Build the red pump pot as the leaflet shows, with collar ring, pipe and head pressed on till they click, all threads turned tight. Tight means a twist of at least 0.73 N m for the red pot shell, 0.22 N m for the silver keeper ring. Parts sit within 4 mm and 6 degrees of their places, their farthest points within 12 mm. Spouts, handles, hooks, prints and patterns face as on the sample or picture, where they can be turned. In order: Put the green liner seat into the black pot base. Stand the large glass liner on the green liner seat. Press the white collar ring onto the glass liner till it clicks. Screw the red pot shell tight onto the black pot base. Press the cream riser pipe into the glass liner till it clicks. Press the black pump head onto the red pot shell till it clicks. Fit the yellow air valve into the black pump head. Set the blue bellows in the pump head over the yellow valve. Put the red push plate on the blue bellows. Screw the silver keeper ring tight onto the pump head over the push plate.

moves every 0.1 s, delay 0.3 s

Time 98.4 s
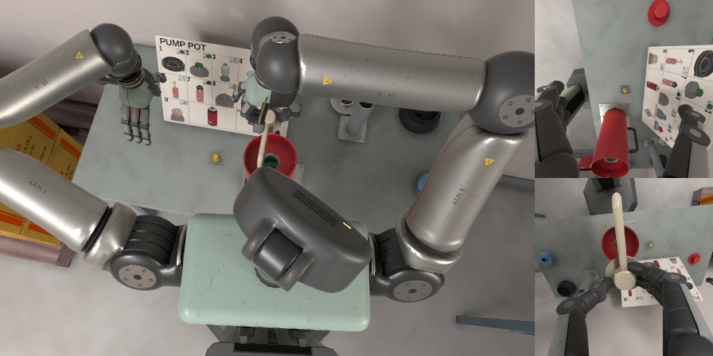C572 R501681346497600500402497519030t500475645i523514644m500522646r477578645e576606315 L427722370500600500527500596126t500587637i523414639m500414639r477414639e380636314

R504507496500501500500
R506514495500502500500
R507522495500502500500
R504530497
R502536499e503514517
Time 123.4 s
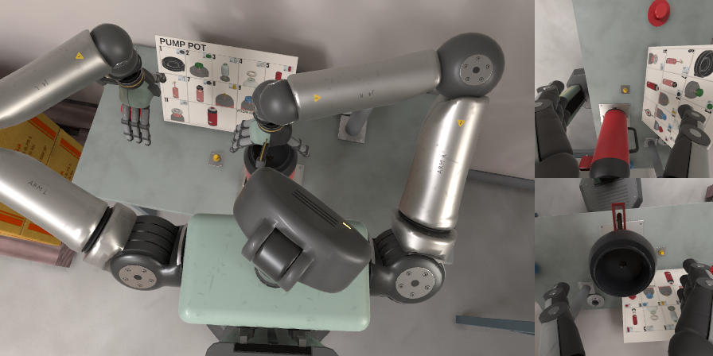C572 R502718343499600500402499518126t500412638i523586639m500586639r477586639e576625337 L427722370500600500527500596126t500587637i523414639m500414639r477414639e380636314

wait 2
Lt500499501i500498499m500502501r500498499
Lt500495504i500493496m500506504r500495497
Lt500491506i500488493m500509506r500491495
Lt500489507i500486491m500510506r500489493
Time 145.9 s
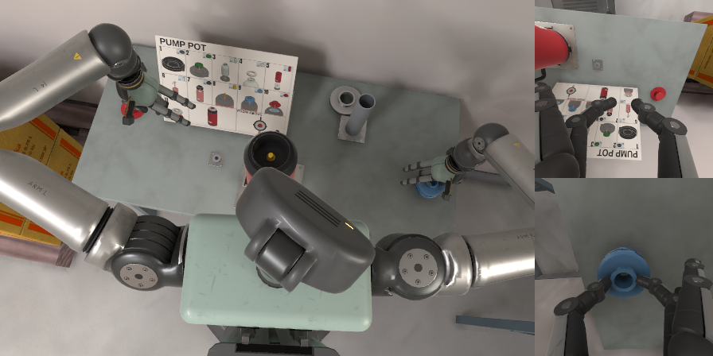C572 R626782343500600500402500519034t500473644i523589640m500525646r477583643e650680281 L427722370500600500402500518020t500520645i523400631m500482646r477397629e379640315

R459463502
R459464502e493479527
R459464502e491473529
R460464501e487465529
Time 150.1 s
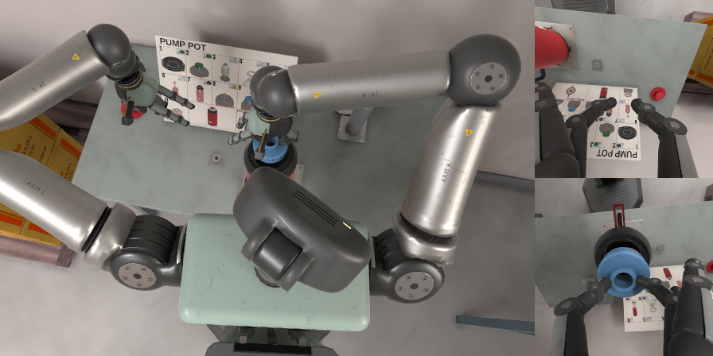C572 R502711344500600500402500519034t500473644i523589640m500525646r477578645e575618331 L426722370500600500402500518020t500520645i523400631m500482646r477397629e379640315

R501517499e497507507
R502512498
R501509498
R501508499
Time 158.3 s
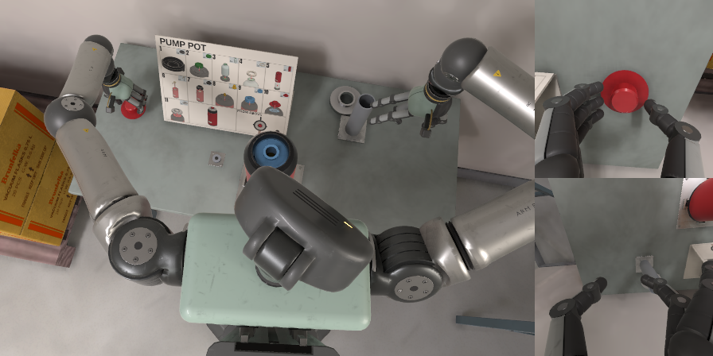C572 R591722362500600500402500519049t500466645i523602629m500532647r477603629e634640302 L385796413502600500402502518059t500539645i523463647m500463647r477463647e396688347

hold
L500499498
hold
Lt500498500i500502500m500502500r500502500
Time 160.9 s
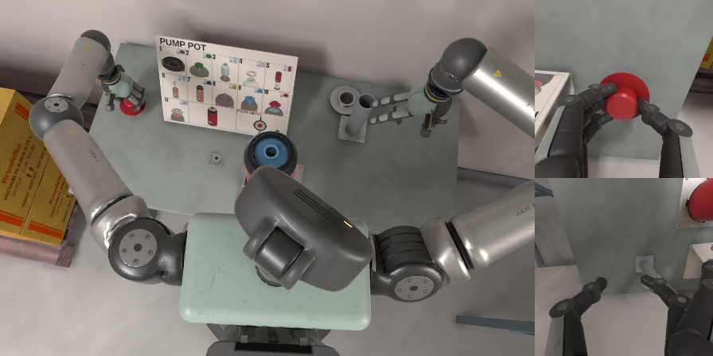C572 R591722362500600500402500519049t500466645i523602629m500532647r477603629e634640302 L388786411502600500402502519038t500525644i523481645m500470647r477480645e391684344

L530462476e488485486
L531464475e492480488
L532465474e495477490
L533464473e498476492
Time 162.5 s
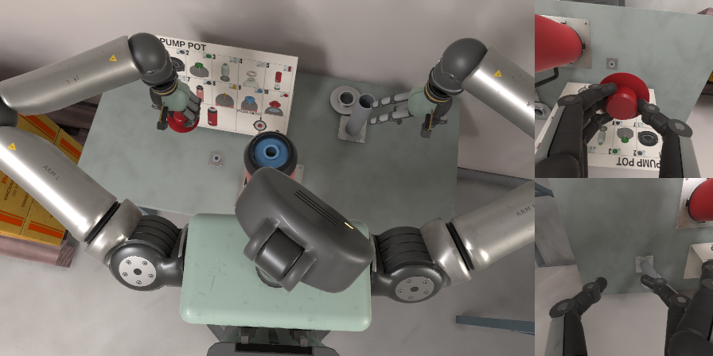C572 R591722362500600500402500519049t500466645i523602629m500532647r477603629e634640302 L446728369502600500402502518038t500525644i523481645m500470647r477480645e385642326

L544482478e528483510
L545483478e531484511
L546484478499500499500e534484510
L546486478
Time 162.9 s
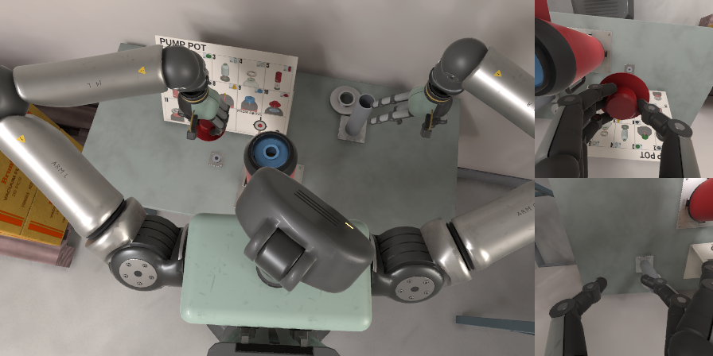C572 R591722362500600500402500519049t500466645i523602629m500532647r477603629e634640302 L465719360502600500402502518038t500525644i523481645m500470647r477480645e396631328

L546487478
L542490480
L536493482
L529498486e527494505
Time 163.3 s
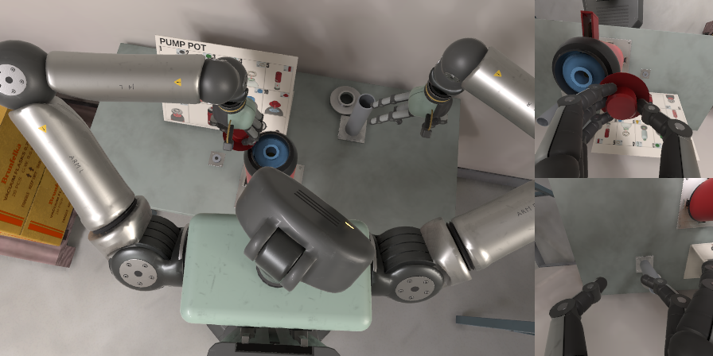C572 R591722362500600500402500519049t500466645i523602629m500532647r477603629e634640302 L485713351502600500402502518038t500525644i523481645m500470647r477480645e411623333

L522501489
L512505493
L504507496
L500504498
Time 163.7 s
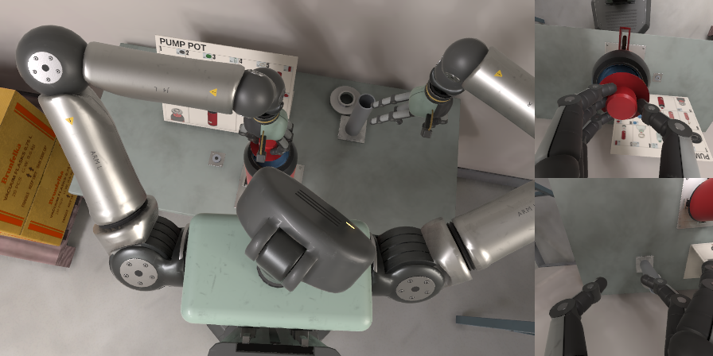C572 R592722362500600500402500519049t500466645i523602629m500532647r477603629e634640302 L501711344502600500402502518038t500525644i523481645m500470647r477480645e425620336

hold
hold
hold
hold
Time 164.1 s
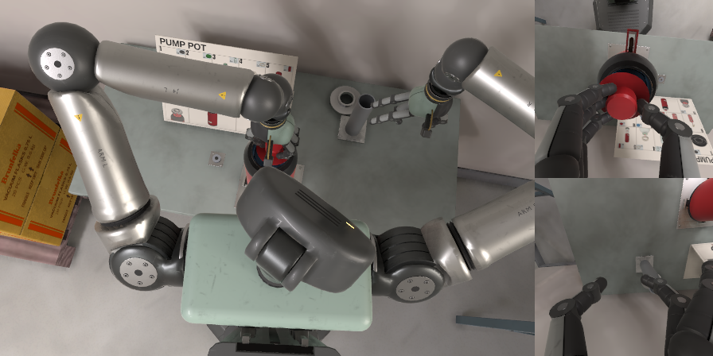C572 R591722362500600500402500519049t500466645i523602629m500532647r477603629e634640302 L503713343503600500402502518038t500525644i523481645m500470647r477480645e429620337

L498500499
L497500500
hold
L498500499
hold
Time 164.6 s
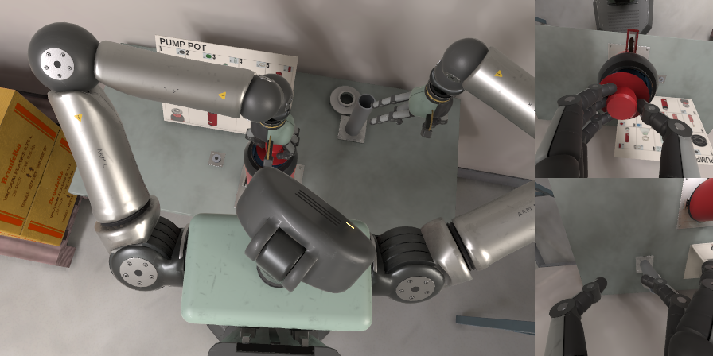C572 R591722362500600500402500519049t500466645i523602629m500532647r477603629e634640302 L503713343503600500402503518038t500525644i523481645m500470647r477480645e428620337

Lt500482494i500507497m500523493r500506499
hold
L497502500
L495506500500500499500
L494510500500500497500t500481494i500505498
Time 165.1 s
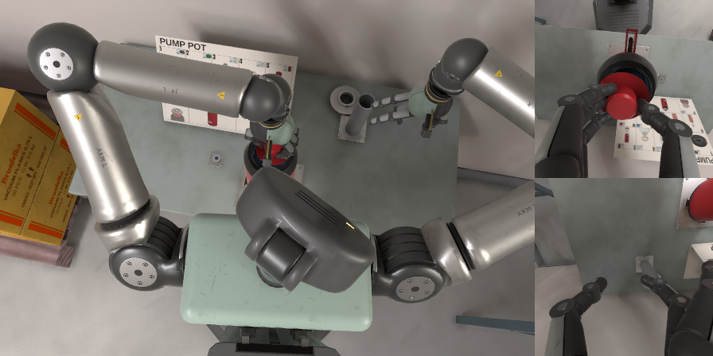C572 R591722362500600500402500519049t500466645i523602629m500532647r477603629e634640302 L503713343503600500402503518038t500525644i523481645m500470647r477480645e428620337

L494512501500500497500
L496512500500500498500
L499510499
L500508499
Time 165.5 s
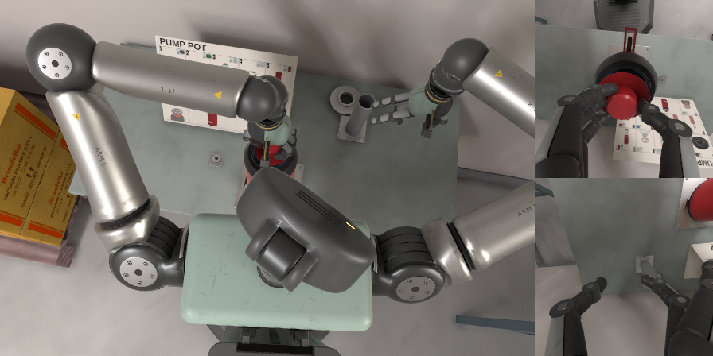C572 R592722362500600500402500519049t500466645i523602629m500532647r477603629e634640302 L502715343504600500402504518038t500526645i523482645m500470647r477480645e426622339

L499506499
L498503499
L498501499
hold
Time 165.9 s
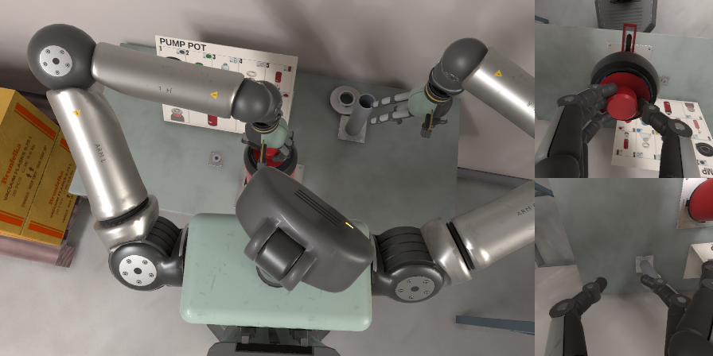C572 R591722362500600500402500519049t500466645i523602629m500532647r477603629e634640302 L501721344506600500402506518038t500526645i523482644m500470647r477480645e425625341

hold
Lt500486496i500504499m500517495r500504499
Lt500495499i500501500m500506499r500501500
Lt500501500i500499500m500499500r500499500
hold
Lt500501500i500499500r500499500
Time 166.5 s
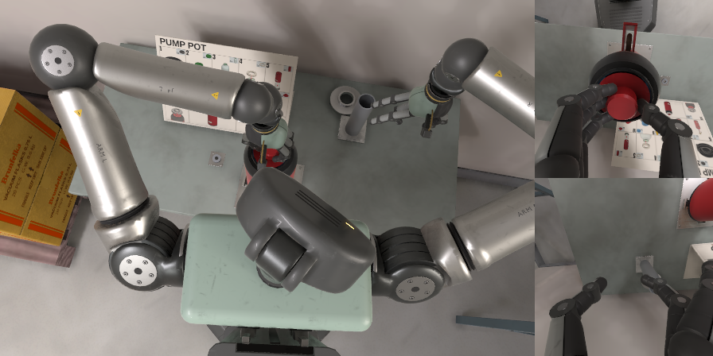C572 R591722362500600500402500519049t500466645i523602629m500532647r477603629e634640302 L501721344506600500402506518038t500526645i523482645m500470647r477480645e425626341

Lt500501500m500499500r500499500
Lt500503500i500497500m500498500r500497500
Lt500507500i500490500m500494499r500490500
Lt500511500i500485501m500493500r500486501
Lt500508500i500489502m500496500r500489501
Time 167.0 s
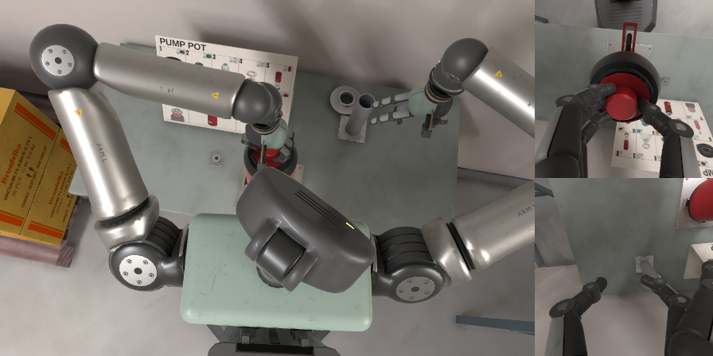C572 R591722362500600500402500519049t500466645i523602629m500532647r477603629e634640302 L501722344506600500402506518042t500528645i523480645m500468647r477478646e425626341

Lt500504500m500499500r500494501
Lm500502500
L499499498i500499500
L499496498m500503500
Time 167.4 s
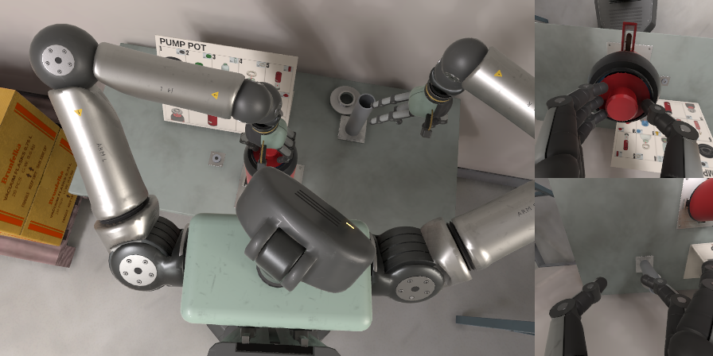C572 R591722362500600500402500519049t500466645i523602629m500532647r477603629e634640302 L501722344506600500402506518056t500536645i523467646m500462647r477467646e425626341

L499492499
L499486499
L499481499e496490490
L499479499
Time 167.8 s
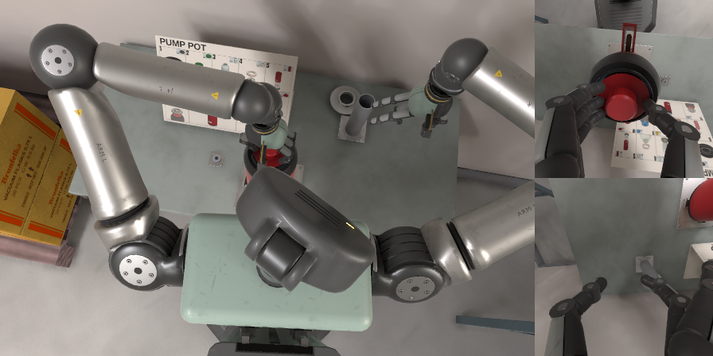C572 R591722362500600500402500519049t500466645i523602629m500532647r477603629e634640302 L501721344506600500402506518055t500537645i523465647m500464647r477465647e425625341

L499480499
L499485499
L499490499
hold
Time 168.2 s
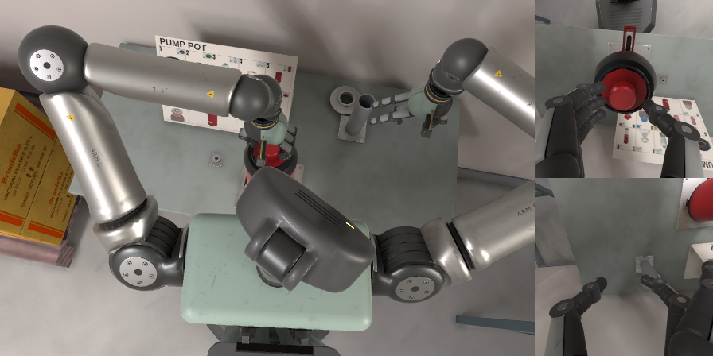C572 R591722362500600500402500519049t500466645i523602629m500532647r477603629e634640302 L501714344506600500402506518054t500537645i523465647m500465647r477465647e424622337

L499498499
hold
hold
Rt500498501i500499501m500502500r500499501
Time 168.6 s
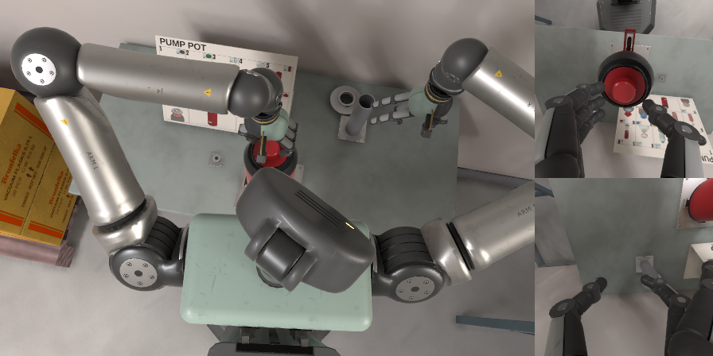C572 R591722362500600500402500519049t500466645i523602629m500532647r477603629e634640302 L501709344506600500402506518054t500537645i523465647m500465647r477465647e423620336

Rt500491503i500492507m500512503r500492507
Rt500476504i500485511m500524503r500484512
Rt500464500i500480513m500535500r500477515
Rt500469498i500479512r500479512
Rt500478496i500485507
Ri500491504m500509498r500493503
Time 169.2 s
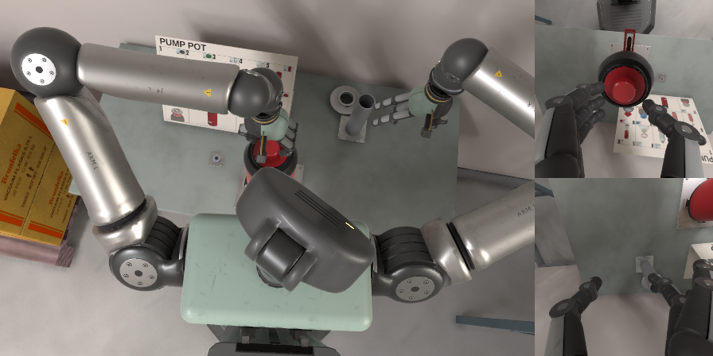C572 R591722362500600500402500519079t500452649i523592637m500549650r477592637e634640302 L501709344506600500402506518054t500537645i523465647m500465647r477465647e423620335

hold
Rm500503499
R498500501t500502499i500496500m500497499r500495500 L496499500
R496502504t500506500i500493500m500493500r500492500 L493499501
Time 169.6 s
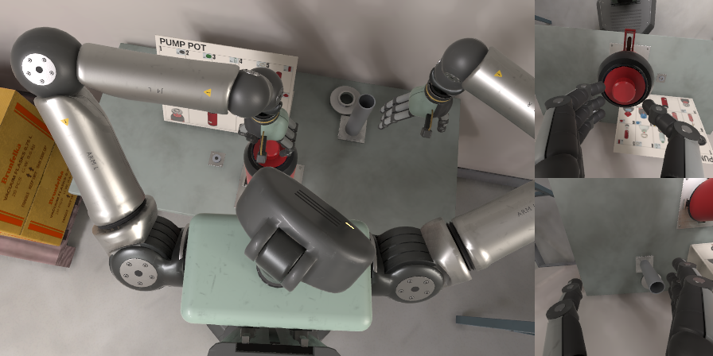C572 R591722362500600500402500519126t500427646i523575646m500572647r477575646e634640302 L501709344506600500402506518054t500537645i523465647m500465647r477465647e423620336

R492506509t500509500i500490500m500491500r500490500 L486500504
R488511516t500510500i500490500m500490500r500490500 L479500507
R485515524t500509500i500489500m500489500r500490500e483497526 L471501511501500500500
R482520530t500508500i500489500m500490500r500490500e479498532 L463502514
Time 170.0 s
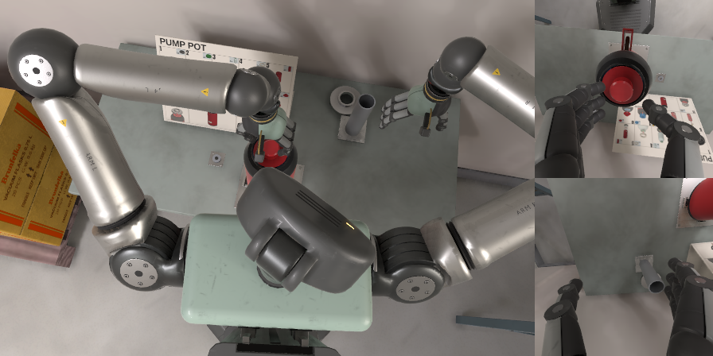C572 R591723363500600500402500519121t500430645i523568647m500568647r477568647e633640303 L499709345506600500402506518054t500537645i523465647m500465647r477465647e422620335

R480524533t500506500i500489500m500490500r500489500e476503537 L458503515500501501500
R479527536t500506500i500489500m500489500r500489500e473507539 L454505515500501502500
R479528538501498500500t500507499i500495500m500491500r500496500 L452506516
R480529538501496500500t500508499i500495500m500496500r500496500 L452507516501500502500e472509485
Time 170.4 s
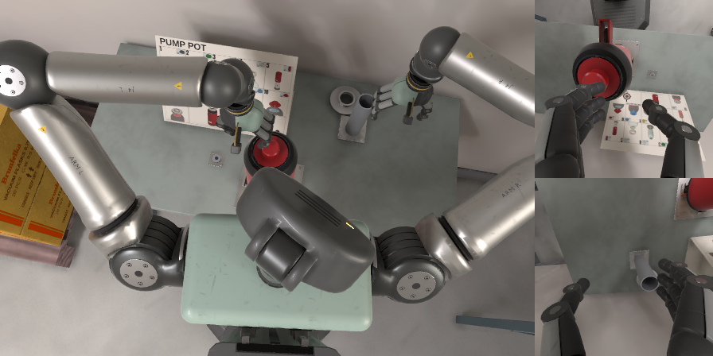C572 R585729373500600500402500519100t500439646i523557647m500557647r477557647e627639314 L488710349506600500402506518054t500537645i523465647m500465647r477465647e411623332

R482530537501490500500t500508499m500497500r500496500e473524536 L452507516e478502480
R484531536501482500500t500498500i500498500m500499500r500499500e473528534 L453508516501500502500e480503482
R487534536501475500500t500502501i500496500m500496500r500496500e472531532 L453508516e480510487
R489535536501470500500t500501500i500499500m500499500r500498500e471533529 L453509516500500502500e481514490
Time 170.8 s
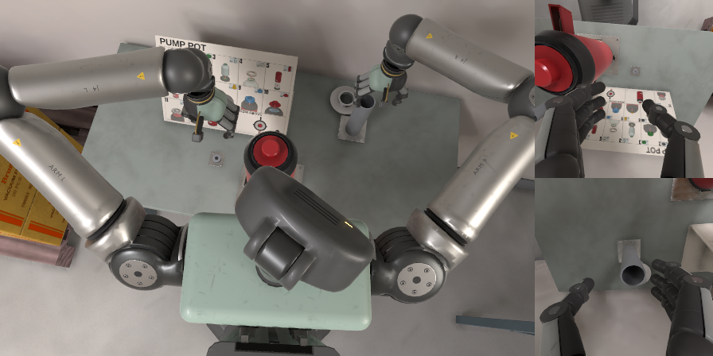C572 R576742389500600499401500516083t500446645i523548647m500547647r477549647e614643331 L468713356504600500402504519054t500537645i523465647m500465647r477465647e397628326

R493539533500467500500t500506500e471536526 L454510515500500502500e483514492
R496540530500466500500i500499500m500499500e471537522 L458509514501499502500
R499541526501468500500t500501500i500501500m500501500e473537518 L464508511501499502500
R500542521501471500500t500500499i500500499m500500499e473539515 L470506508
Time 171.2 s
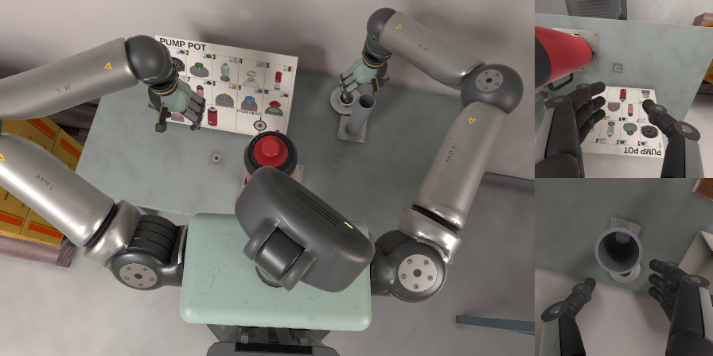C572 R569759407500600499403500475078t500449645i523544647m500544647r477545647e602656344 L445718364502600500402502519054t500537645i523465647m500465647r477465647e387631319

R500538516501477500500t500501500i500501500m500501500e476538512 L479504506
R501533509501483500500e481531507 L486503504
R501525504501489500500e486521504 L493501502
R501517500501494500500t500501500e492515502
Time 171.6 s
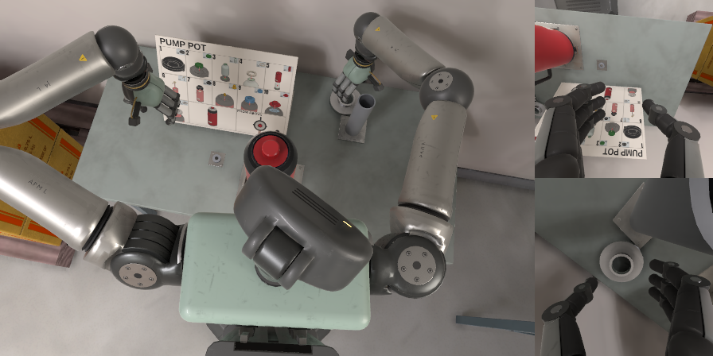C572 R568775418500600499421500439075t500452645i523544647m500544647r477545647e590672352 L431721369501600500402501519054t500537645i523465647m500465647r477465647e380637315

R500508499501497500500e496513501
R501502498e497507502
Re497502502
R501499499500500500500
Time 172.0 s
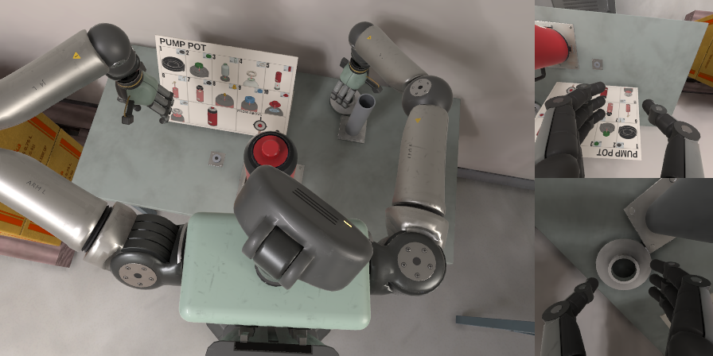C572 R568788421500600500434500425075t500453645i523545647m500545647r477545647e585682354 L427722370501600500402501519054t500537645i523465647m500465647r477465647e379638314

hold
hold
R501499498
hold
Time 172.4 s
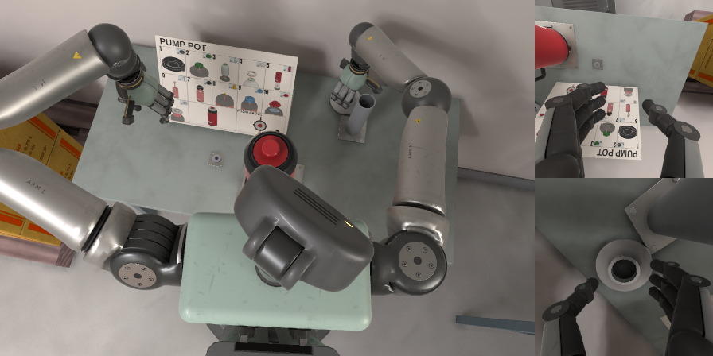C572 R568788421500600500435500424075t500453645i523545647m500545647r477545647e585683354 L427722370501600500402501519054t500537645i523465647m500465647r477465647e379638314

R502499497 L502498499
hold
L502499498
hold
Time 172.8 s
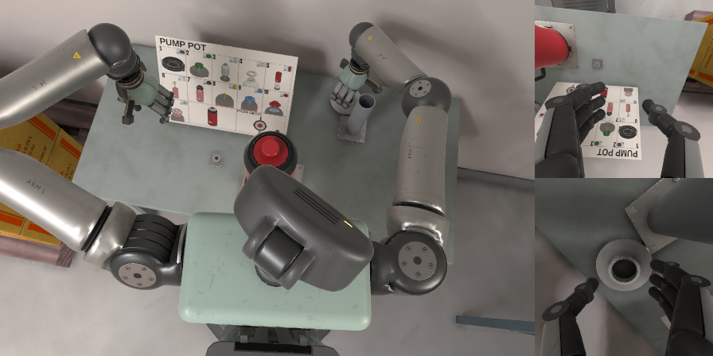C572 R568788421500600500435500424075t500453645i523545647m500545647r477545647e585683354 L427722370501600500402501519054t500537645i523465647m500465647r477465647e379638314

hold
R499504499
R499509499499500501500
R499515499
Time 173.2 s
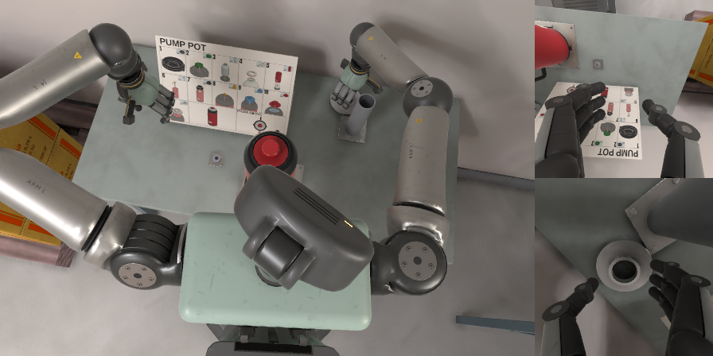C572 R568788420500600500435500424075t500453645i523545647m500545647r477545647e585683354 L427722370501600501402500519054t500537645i523465647m500465647r477465647e379637314

R500517500499500501500
R500516499
R501510498
R500505497
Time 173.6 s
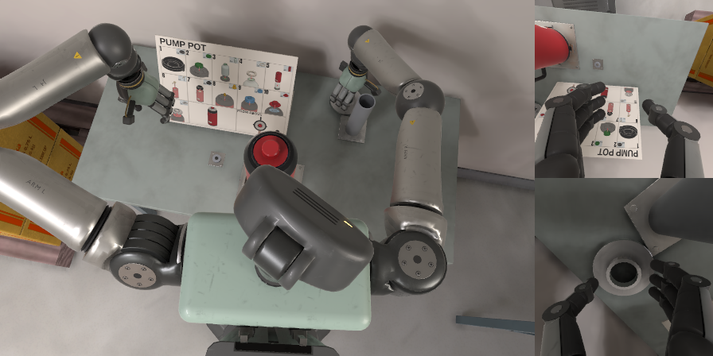C572 R568793421499600499435498424075t500453645i523545647m500545647r477545647e582686355 L427722370501600500402501519054t500537645i523465647m500465647r477465647e379637314

hold
L501499499
hold
Rt500501500i500498500m500499500r500499500
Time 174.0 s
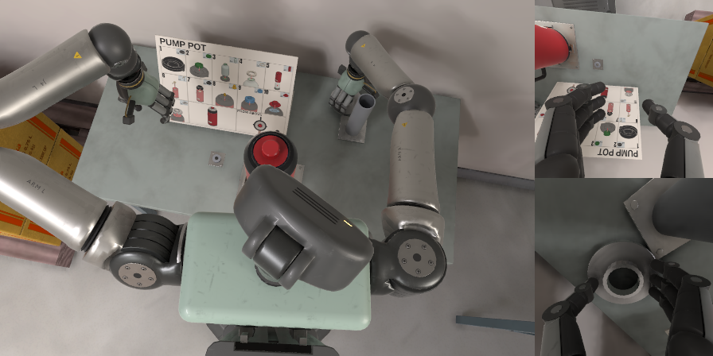C572 R568798421499600498435498424075t500453645i523545647m500545647r477545647e579690355 L427722370501600500402501519054t500537645i523465647m500465647r477465647e379637314

Rt500505500i500495500m500495500r500495500
Rt500508500i500492500m500492500r500492500
Rt500511500i500489500m500489500r500489500
Rt500512500i500488500m500489500r500488500
Rt500512500i500488500m500488500r500488500
Rt500512500i500490500m500500499r500489500
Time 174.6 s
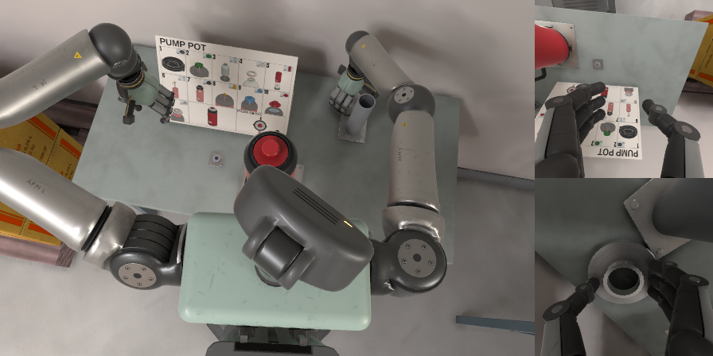C572 R567797421499600498435498424068t500456645i523541647m500541647r477541647e580690355 L427722370501600500402501519054t500537645i523465647m500465647r477465647e379637315

R501500498t500499500i500495500r500495500
Rt500506498i500498499m500494498r500498499
Rt500520494i500491497m500485497r500492497
Rt500533488i500485495m500480496r500486495
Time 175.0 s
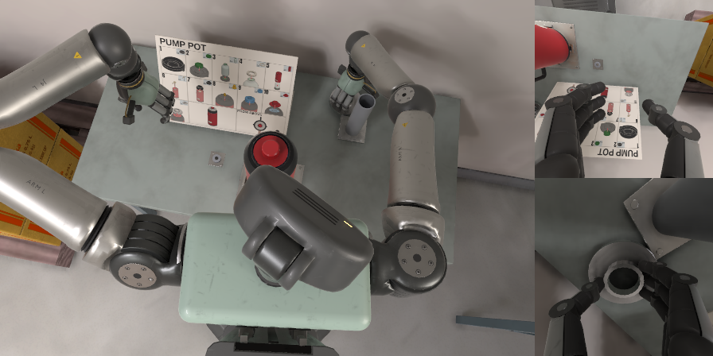C572 R568797421499600499435498424054t500464646i523528647m500536647r477528647e580690355 L427722370501600501402501519054t500537645i523465647m500465647r477465647e379637315

Rt500537486i500483495m500478495r500484495
Rm500477495
Rt500535487
Ri500483495
hold
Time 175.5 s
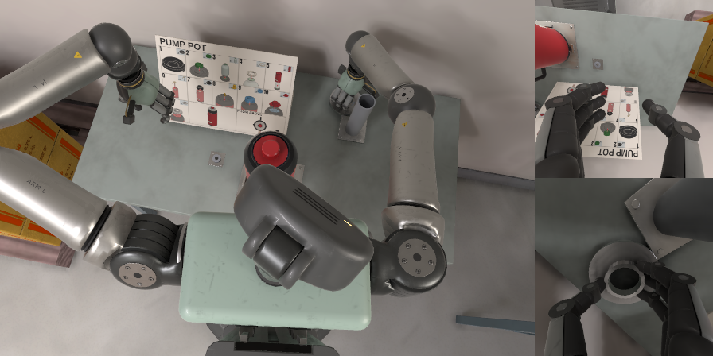C572 R568798421499600499435498424052t500466644i523526646m500535646r477525646e580690355 L427722370501600500402501519054t500537645i523465647m500465647r477465647e379637315

hold
R500495498
R500489498
R500480497
R501472497
R500463498
R498456497
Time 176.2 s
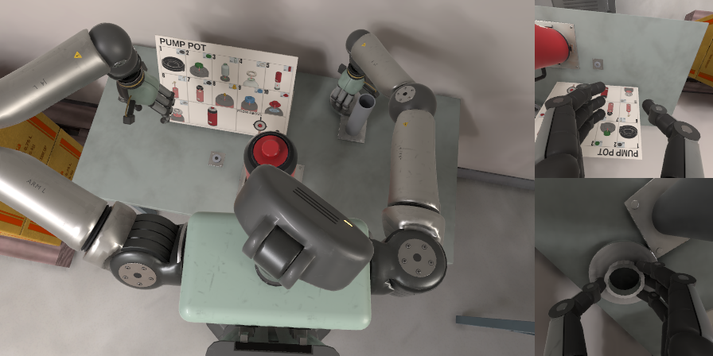C572 R567796421499600498435498424052t500466644i523526646m500535646r477524646e580689355 L427722370501600500402501519054t500537645i523465647m500465647r477465647e379637314

R497451496
R494447495
R491446493
R487448491
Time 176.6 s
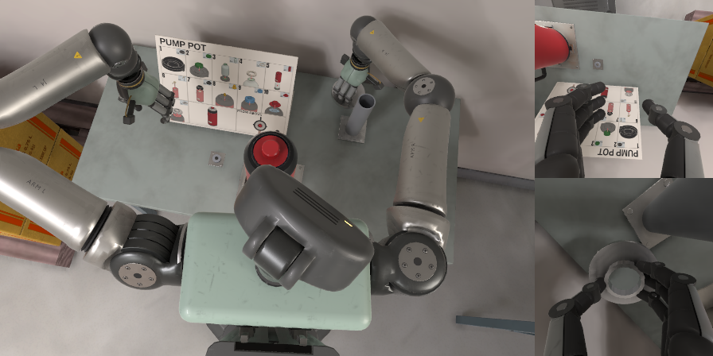C572 R567781420499600499435498424052t500466644i523526646m500535646r477524646e586679354 L427722370501600500402501519054t500537645i523465647m500465647r477465647e379637314

R484450489e497467494
R481452487e492465494
R476454485e490466493
R472456483499497501500
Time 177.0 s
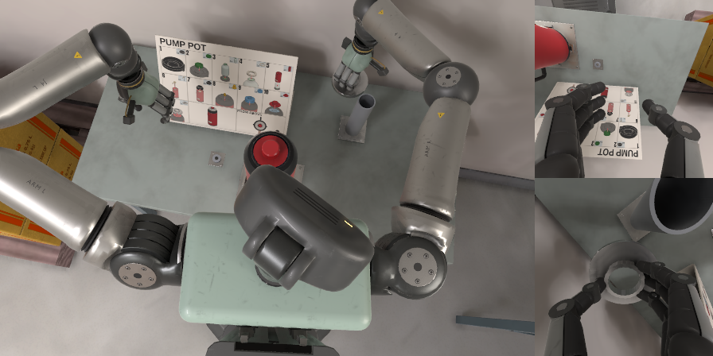C572 R563758418499600499435498424052t500466644i523526646m500535646r477524646e590665352 L427722370501600500402501519054t500537645i523465647m500465647r477465647e379637315

R469462480499482501500
R466465478499466500500
R466469477499456500500
R468473477500452500500
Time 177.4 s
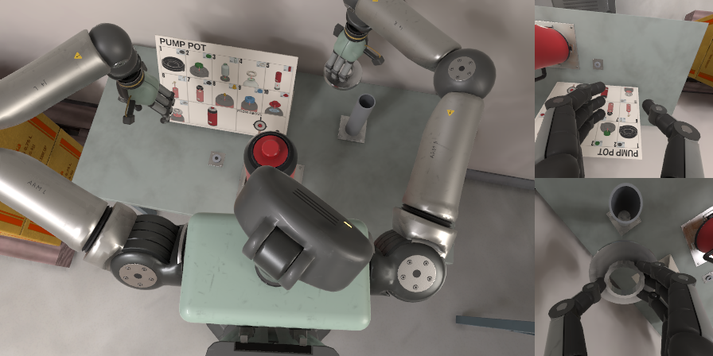C572 R553738412499600498436498423052t500466644i523526646m500535646r477524646e588649348 L427722370501600500402501519054t500537645i523465647m500465647r477465647e379638314

R472477477500451500500
R475479476499451500500
R477481475499450500500
R479483475499450500500e489478487
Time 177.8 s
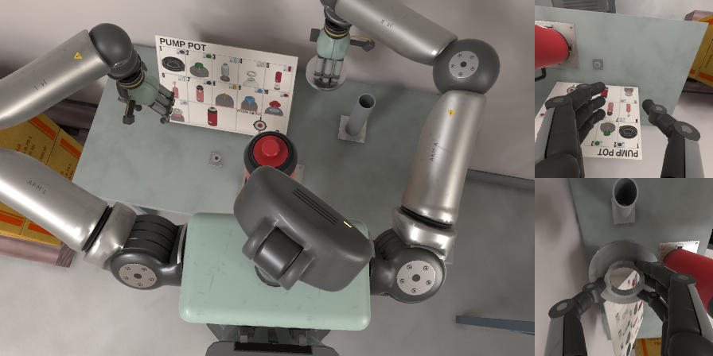C572 R538725403500600498492498400052t500466644i523526646m500535646r477524646e582638344 L427722370501600500402501519054t500537645i523465647m500465647r477465647e379638314

R480485474499451501500e490479486
R481486474499451501500
R483487473500450500500
R484488472500450500500
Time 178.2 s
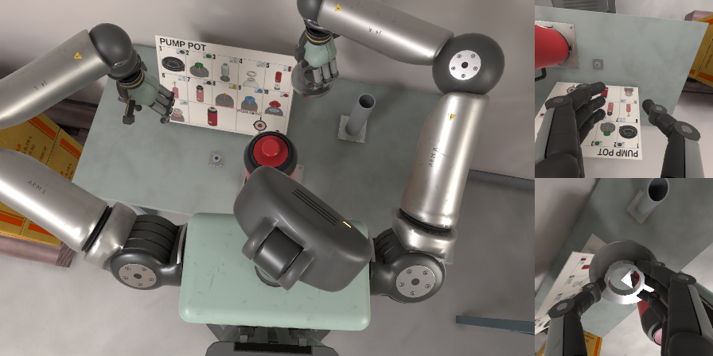C572 R528716392502600498562497422052t500466644i523526646m500535646r477524646e577628339 L427722370501600500402501519054t500537645i523465647m500465647r477465647e379638314

R484489470499451500500
R484489469499451500500
R484490468500451500500
R485491466500451500500e497483482
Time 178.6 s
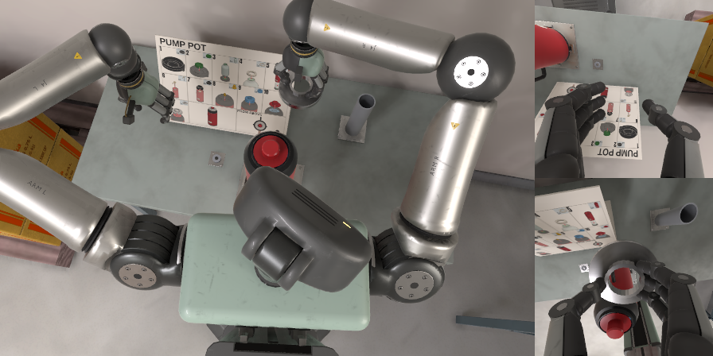C572 R520711381503600500599497485051t500466644i523526646m500535646r477524646e575620332 L427722370501600500402501519054t500537645i523465647m500465647r477465647e380638314

R484492464499451500500e497484481
R484493462499451500500e497486482
R483494462499455500500e497488484
R484496463499461501500
